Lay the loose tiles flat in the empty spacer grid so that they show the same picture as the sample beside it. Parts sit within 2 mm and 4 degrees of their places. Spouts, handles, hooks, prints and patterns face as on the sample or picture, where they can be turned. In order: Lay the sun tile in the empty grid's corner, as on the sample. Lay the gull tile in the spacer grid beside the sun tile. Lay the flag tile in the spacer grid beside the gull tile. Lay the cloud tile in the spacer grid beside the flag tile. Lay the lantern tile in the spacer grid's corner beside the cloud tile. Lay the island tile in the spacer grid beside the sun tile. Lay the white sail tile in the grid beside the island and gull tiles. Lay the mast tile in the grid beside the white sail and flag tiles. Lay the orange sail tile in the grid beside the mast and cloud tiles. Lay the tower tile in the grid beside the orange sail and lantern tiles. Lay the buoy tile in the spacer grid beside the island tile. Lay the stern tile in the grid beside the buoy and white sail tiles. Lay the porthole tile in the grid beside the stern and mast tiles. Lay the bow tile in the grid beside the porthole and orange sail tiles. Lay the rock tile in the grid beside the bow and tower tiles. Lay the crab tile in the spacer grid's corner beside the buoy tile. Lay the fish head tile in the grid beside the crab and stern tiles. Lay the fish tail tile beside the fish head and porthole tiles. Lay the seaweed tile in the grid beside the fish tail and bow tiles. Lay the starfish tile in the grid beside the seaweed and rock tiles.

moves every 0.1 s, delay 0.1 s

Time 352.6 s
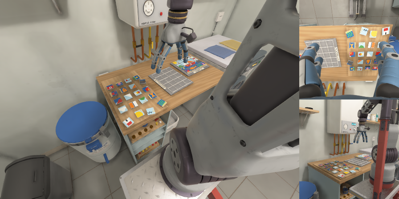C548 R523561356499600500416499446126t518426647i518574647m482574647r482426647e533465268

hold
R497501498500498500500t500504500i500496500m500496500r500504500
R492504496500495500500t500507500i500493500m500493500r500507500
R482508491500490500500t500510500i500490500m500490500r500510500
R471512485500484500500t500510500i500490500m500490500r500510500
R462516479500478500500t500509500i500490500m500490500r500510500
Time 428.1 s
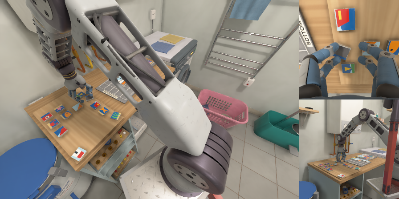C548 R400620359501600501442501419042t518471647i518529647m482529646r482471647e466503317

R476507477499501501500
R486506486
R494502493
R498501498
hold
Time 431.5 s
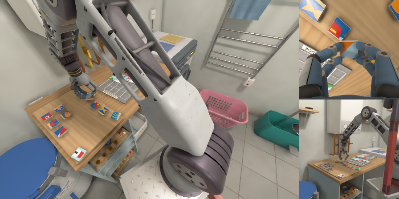C548 R411617364500600500400500495028t518478646i518523647m482523646r482476646e472499318

R541500529500550500500
R541500529500550500500
R540499529500550500500
R540500529501550500500
R541502529501550499500
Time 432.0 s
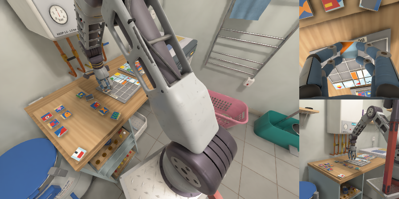C548 R436617382500600500446500584028t518478646i518523647m482523646r482476646e485495328

R541504529500550500500
R540506529500549500500
R537508526500544500500
R531510522500538500500
R522508515501527499500
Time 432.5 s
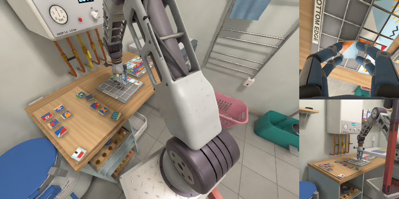C548 R457620398500600499531501595028t518478646i518523647m482523646r482476646e495497337

R513507509501517499500
R506503504
R501501502500502500500
hold
hold
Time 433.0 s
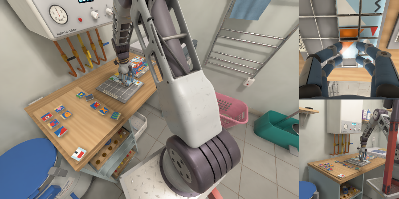C548 R462622401500600500551500586028t518478646i518523647m482523646r482476646e496498338

R501505500
R501511500500501500500
R501511500
R500508500
R500505500
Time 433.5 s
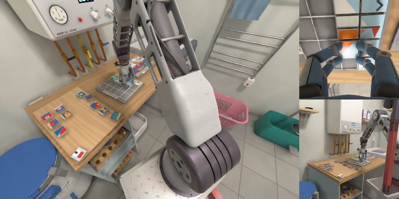C548 R462626401500600500552500585028t518478646i518523647m482523646r482476646e495501340

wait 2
Rt500510497i500484495m500487496r500515496
Rt500504498i500491497m500493498r500509497
Rt500498500i500500499m500500501r500501500
Rt500496500i500503500m500503501r500499500
Rt500495501i500504500
Rt500497500r500498500
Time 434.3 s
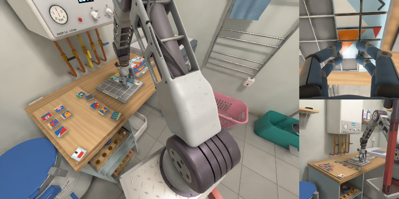C548 R462627401500600500552500585032t518476646i518524646m482524647r482476646e495501340

R500498500t500496500i500504500m500503500r500496500
R500494500t500496500i500505500m500505500r500494500
R499489497t500497500m500504500r500497500
R497486491i500502500m500502500
R493486479500499500500
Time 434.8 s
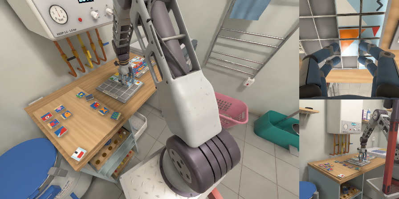C548 R462623400500600500552500585042t518471646i518529646m482529647r482471646e496499339

R488488466500498500500
R484491454500498500500
R482494445500498500500
R481497441500498500500
R480499440499497500500
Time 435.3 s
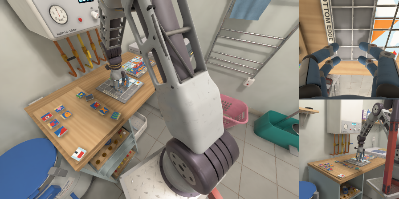C548 R453618374500600501549499587043t518471646i518529646m482529647r482471646e493488322

R479500440499497500500
R479500440
R480500440500498500500
R480500440499497501500
R480500440499497501500
